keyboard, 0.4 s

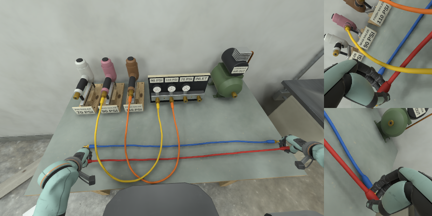R 558 587 237, 23 97 3, -6 -2 100, 11, tips 13 28 104, 21 51 106, 5 51 105. L -318 586 180, -22 98 1, 6 2 -100, 11, tips 13 -26 105, 20 -50 105, 6 -50 106. Base. Head -3 49. Camera 642, 0 78 62, 100 0 0

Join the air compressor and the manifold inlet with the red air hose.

R> x11 L> r1 x10 B -63 -1 0.4
